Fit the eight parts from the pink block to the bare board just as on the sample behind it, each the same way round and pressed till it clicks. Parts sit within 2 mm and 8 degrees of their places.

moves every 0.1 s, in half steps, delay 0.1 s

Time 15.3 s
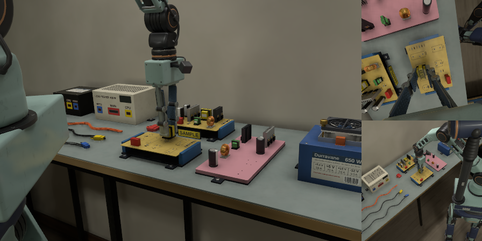C517 R488573476500600500446500416026e458440423

hold
hold
R500512500
R500522500
R500528500
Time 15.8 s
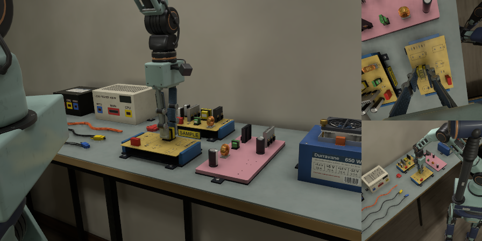C517 R487574476500600500446500416026e458441423

R500534500
R500536500
hold
hold
R500516500
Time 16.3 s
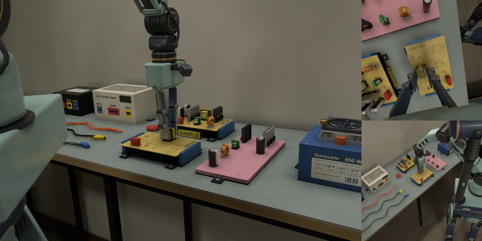C517 R488574476500600500446500416026e458442424

R500500500
R500496500
hold
hold
hold
hold
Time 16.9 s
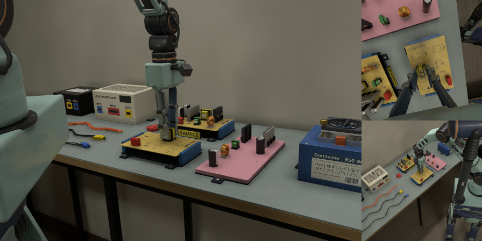C517 R488574476500600500446500416026e458441423

R500496500500500500510
R500496500500500500509
hold
hold
R500492500
R500472500
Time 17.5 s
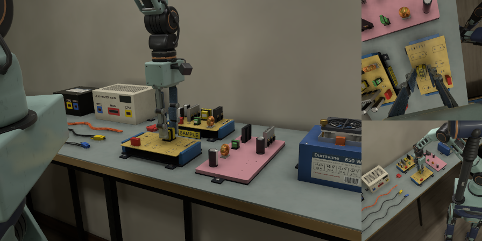C517 R488574476500600500446500416035e458440423

R506454497
R514444494
R537454489
R566474479
R589492470
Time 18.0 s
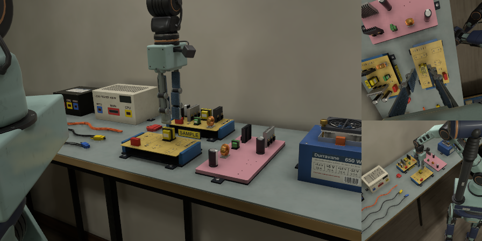C517 R492562475500600500446500416035e458435418

R605498463
R610500463
R612502462
R612502462
R610500463
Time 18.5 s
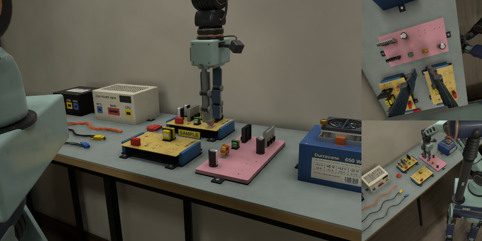C517 R520561466499600500446500416035e473438414

R598500467
R581502473
R555508482
R530518490
R513528496
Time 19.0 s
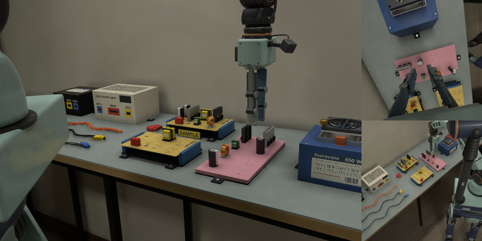C517 R544562457499600500446500416035e486446410

R506536500
R501534501
R499522501
R499510499
R500502500
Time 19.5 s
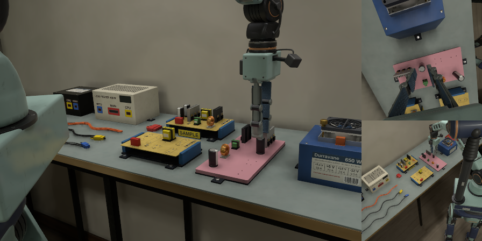C517 R546570457500600500446500416035e489451412

hold
hold
hold
R500510500500496500500
R500522500500492500500
R500530500500494500500
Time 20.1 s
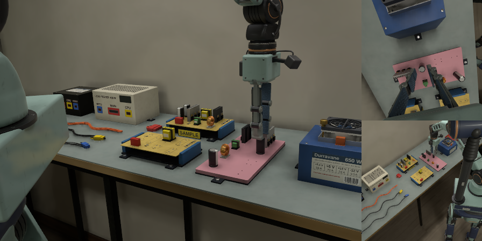C517 R546571457500600500447500415035e489451412

R500532500500496500500
R500524500
R500512500500500500465
hold
hold
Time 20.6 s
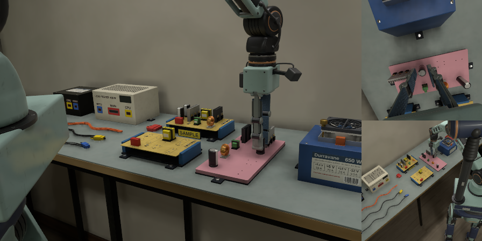C517 R546577457500600500450500414035e491455413

hold
hold
hold
R500498500
R500480500
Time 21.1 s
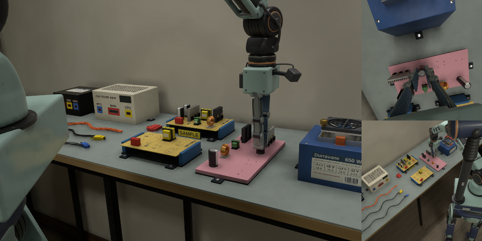C517 R546577457500600500450500414020e491455413

R497454500500496500500
R484428507500480500500
R469416514500460500500
R446434523500436500500
R429460531499416501500
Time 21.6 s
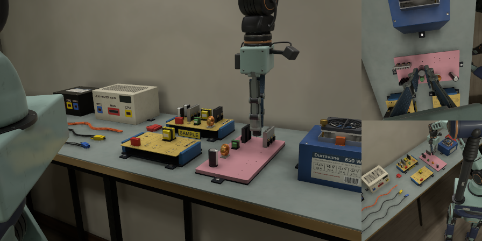C517 R542563458500600500464500407020e486446410

R421484534499404501500
R418496537499400501500
R417500535501398501500
R418500534501400501500
R417500535500398503500
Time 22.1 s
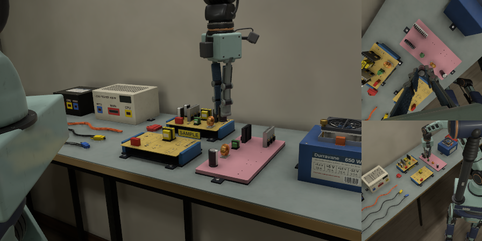C517 R521558467500600500550500413020e480438408

R415500537499398501500
R415500537500398500500
R417500535501400501500
R418500534500398503500
R421500534500400503500
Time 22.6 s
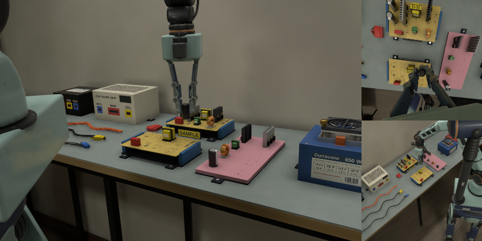C517 R497558477500600500600500492020e477437409

R418500537501400501500
R422500533501406501500
R435500528501422501500
R451504524501438501500
R470522513500462500500
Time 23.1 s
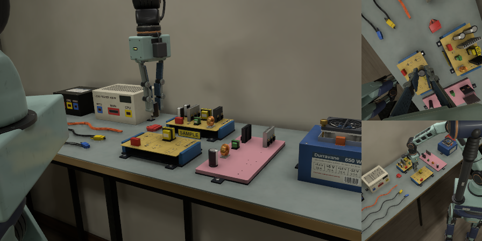C517 R475558487500600500565500576020e476440414

R484540504500482500500
R496548501
R500548500
R500532500
R500516500
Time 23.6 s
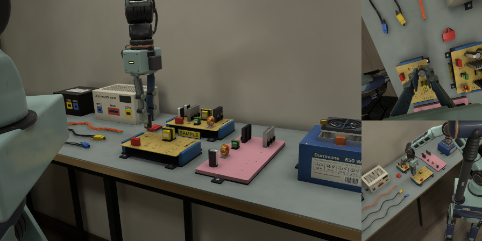C517 R473568488500600500554501584020e476445418

hold
hold
R500500500
R500500500500498500500
hold
hold
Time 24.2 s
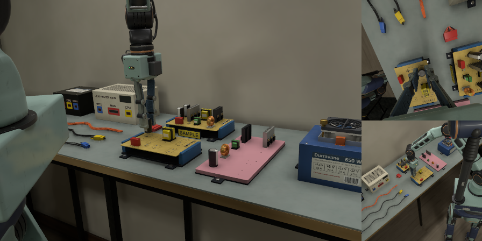C517 R472570488500600500554500584020e477446418

R499502499500502500500
R500506497500504500500
R500510497
R500512500
R500522500
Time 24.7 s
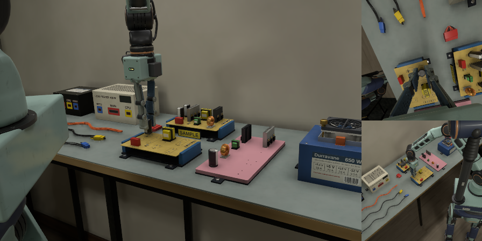C517 R472571488500600500555500584020e477447418

R500528500
R501532499
R501532499
hold
R500528500
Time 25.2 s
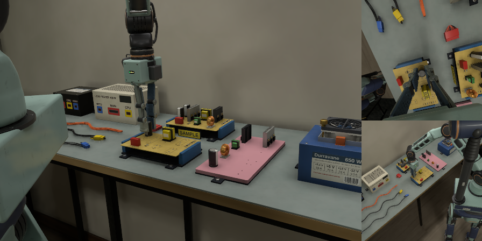C517 R472573488500600501555500584020e477448419

hold
hold
R500512500
R500500500
R500496500
hold
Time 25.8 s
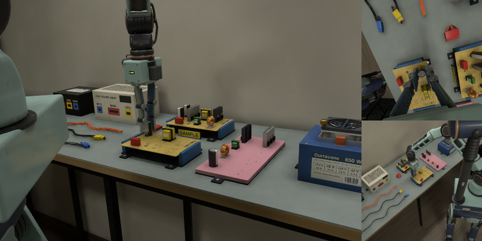C517 R472573488500600500555500584020e477448419

hold
hold
hold
R500496500500500500510
hold
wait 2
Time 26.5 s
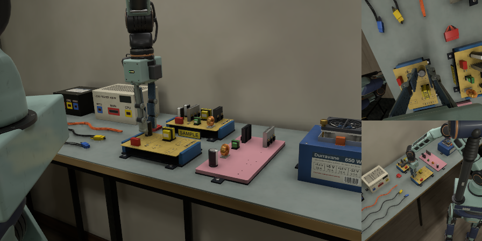C517 R472572488500600500555500584031e477447419

R500490497
R500468497
R503452500
R506448500
R524460499
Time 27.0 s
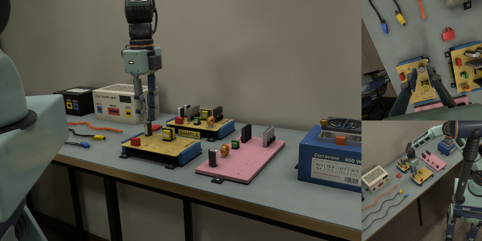C517 R473565488500600500555500584030e476444417

R552480496
R585496491500500500530
R609502487
R626500487
R629502487
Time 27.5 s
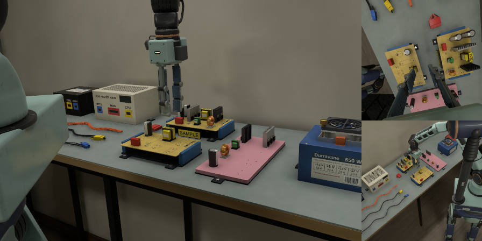C517 R494561485500600500555500584049e483444411

R629502487
R630502486499498499500
R626500487
R616500489
R592504490
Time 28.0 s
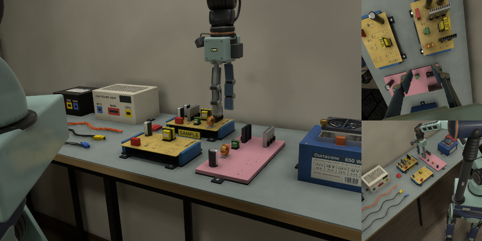C517 R529561482499600499554501584060e496456408

R566514493
R537526497
R514538500
R503538500
R499524501
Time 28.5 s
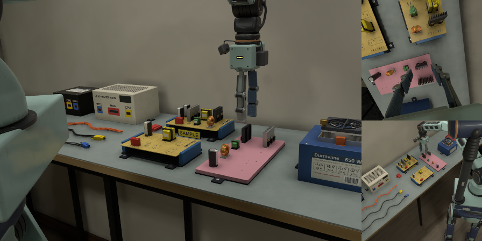C517 R541567481500600500554501584060e501467409

R500512500
hold
hold
hold
R500510500
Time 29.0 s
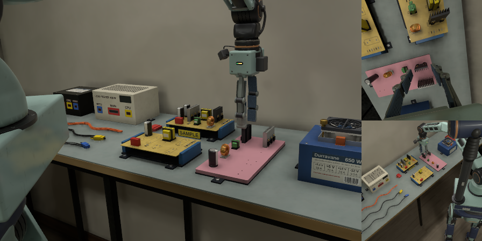C517 R541570481500600500554500584060e501468409

R500522500
R500530500
R500530500
R499524499
R499512501500500500460
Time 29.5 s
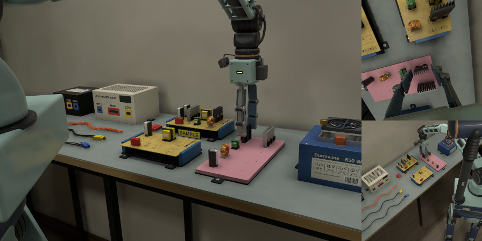C517 R541576480500600500554500584060e502472410

R499504501500500500460
R500500500500500500460
R499500499500500500460
R500500500501500501460
R500500500501500501490
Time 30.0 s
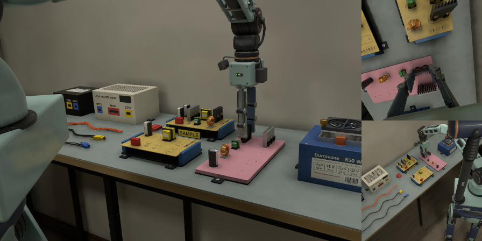C517 R541577480500600500554500584043e502472410

R500500500500500500490
R500500500500500500490
R500496500
R500480500
R497460500500504500500
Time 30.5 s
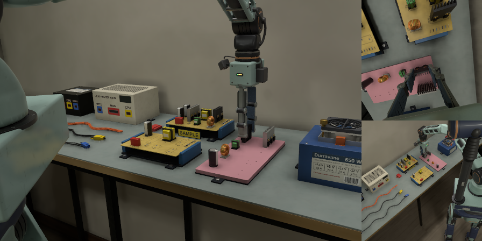C517 R541575481499600500554500584043e502471410

R492450497499518499500
R483452494499536499500
R469470494500560500500e489458492
R459488493500580500500e483460497
R455500489499592501500
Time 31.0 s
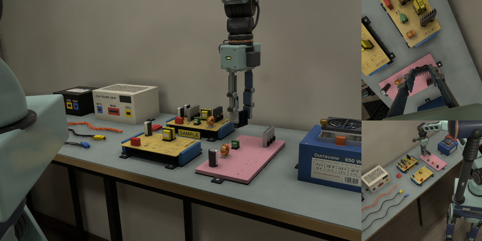C517 R536566479500600500580500560043e499462408

R450500490499598501500
R452500489500598500500
R452498489500598500500
R452498489500598500500
R450500490499600501500
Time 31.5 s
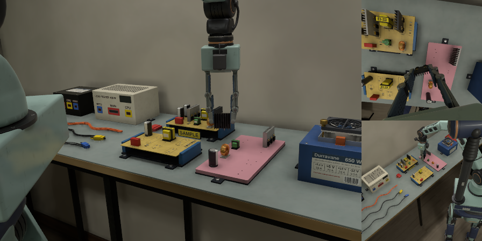C517 R523566476500600500596500472043e491450409

R450500490499598501500
R452500489499598501500
R452498489499600499500
R450498490499598499500
R449500489500600500500
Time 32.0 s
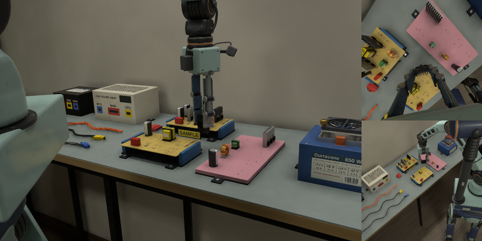C517 R509566474500600500535500406043e478442413

R452500489500598500500
R459498490499586501500
R463500492497574500500
R473500496499554499500
R483500497500532500500
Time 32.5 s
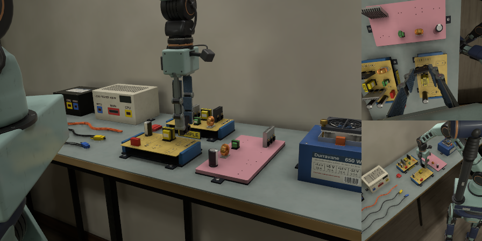C517 R498566471500600500456500410043e465436417

R494504497500516500500
R499510499
R500514500
R500516500500500500500
R500512500
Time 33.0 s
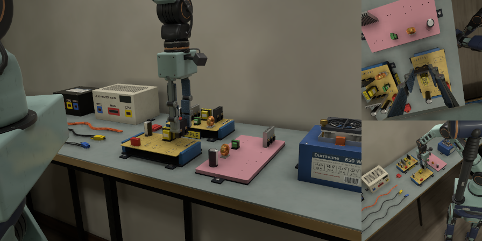C517 R496568471500600500447500416043e462437418

hold
R500502500
hold
R500500500
hold
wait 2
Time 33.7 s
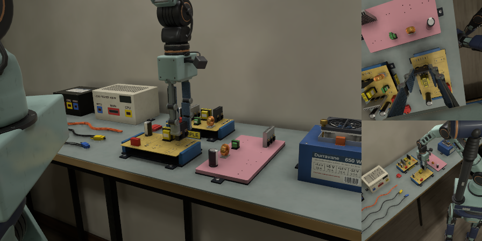C517 R496569471500600500446500416043e463437419

R500504500
R500506500
R500510500
R499514499
hold
hold
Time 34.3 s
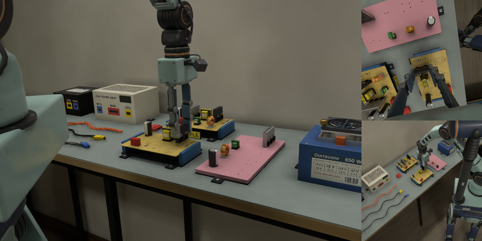C517 R496572471500600500446500416043e463439419

R500502500
hold
R500504500
R500512500
R500522500
R500530500
R500534500
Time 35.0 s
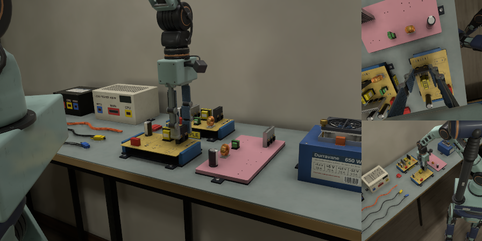C517 R496572471500600500446500416043e463439420

R500536500
hold
hold
hold
R500514500
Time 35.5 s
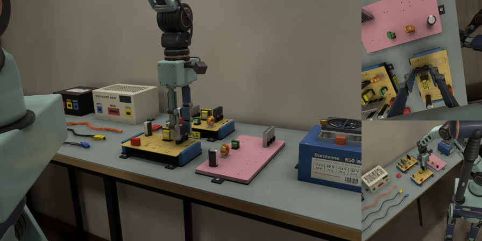C517 R496573471500600500446500416043e464440420

R500500500
R500496500
hold
hold
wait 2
R500496500500500500510
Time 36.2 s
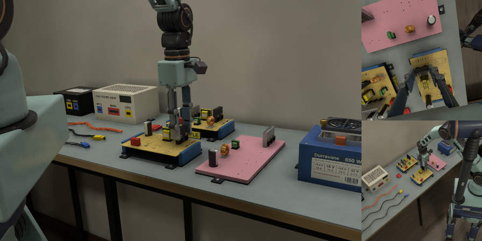C517 R496573471500600500446500416043e463439420

R500496500500500500509
hold
hold
R500492500
R500472500
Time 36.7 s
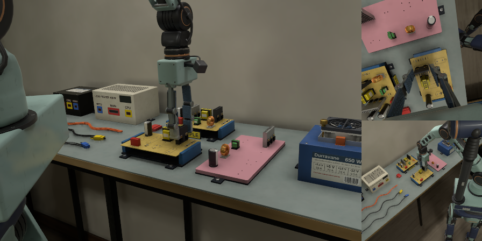C517 R496572471500600500446500416052e463438419

R503454500
R507442499
R528450497499500501483
R555472496
R582492491
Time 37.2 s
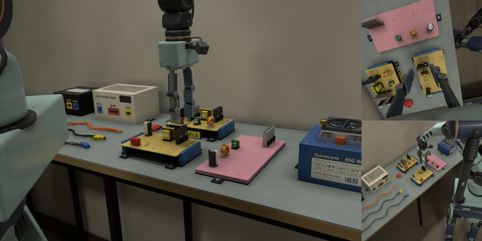C517 R499560470500600500447500415052e462433415

R600500490
R606504490
R596514491
R575532493
R548552494501500499500
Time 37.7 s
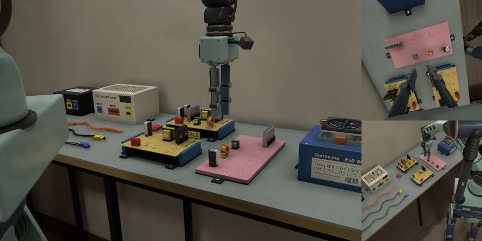C517 R524560468499600499446499416035e476441415

R524560499
R508552500
R501536499
R500520500
R500508500
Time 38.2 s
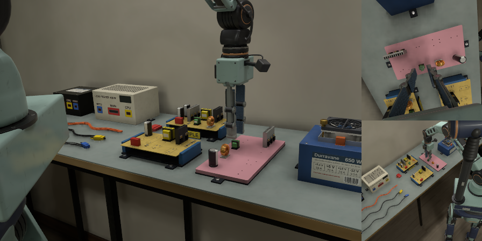C517 R532574467500600500446499416035e483451418

hold
R500500500
hold
hold
R500514500
R500528500
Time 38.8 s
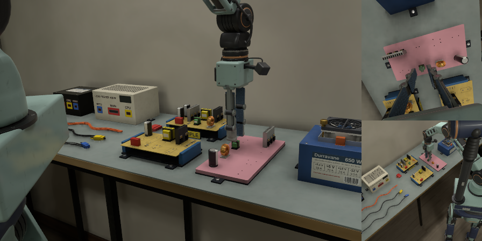C517 R532575467500600500446500416035e482452418

R500528500
R500518500500500500465
R500508500
hold
hold
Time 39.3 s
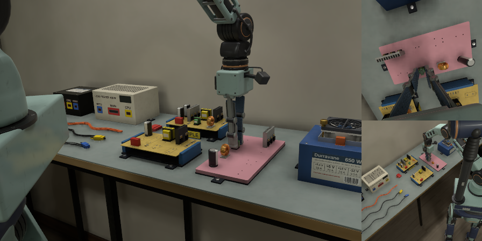C517 R532580467500600500446500416018e484455419

hold
hold
R500498500
R500480500
R497456500500496500500
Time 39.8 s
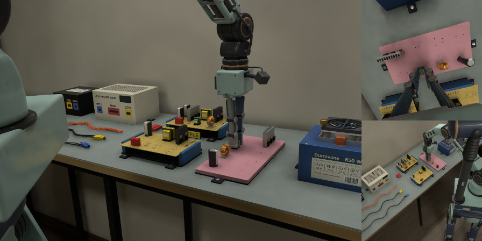C517 R532578467500600500446500416017e483454419

R490428499500482500500
R479414499500466500500
R465422499500442500500
R453446496499420501500
R448474496499408501500
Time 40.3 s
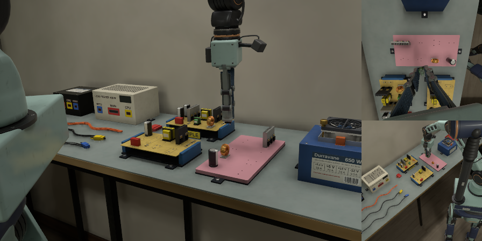C517 R524559467501600500486501401017e478439411

R443492497499402501500
R443500497499402501500
R443500497499400501500
R443500497500400503500
R443500497500400503500
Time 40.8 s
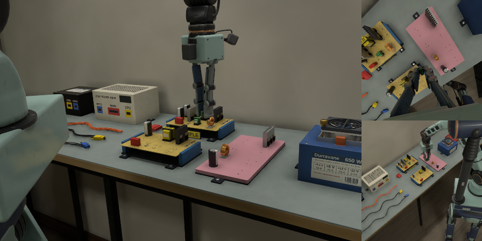C517 R510558466500600500566500425017e477434406

R445500496501402501500
R445498496501402501500
R443498497499400501500
R443500497499400501500
R443502497501404501500
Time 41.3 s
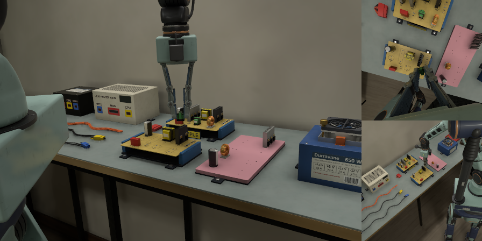C517 R495558465500600500600500510017e478431402

R445500496501406501500
R451500496500412500500
R458500497499424501500
R470504499499448501500
R482510499501468501500
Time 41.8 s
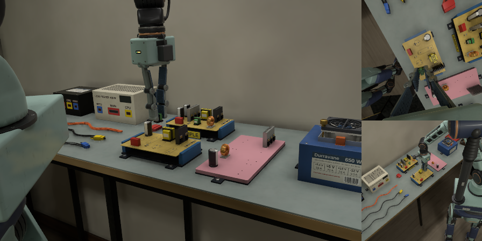C517 R482558464500600499562500578017e479430399

R492532500501484501500
R497552500
R500558500
R500546500
R500528500501500499500
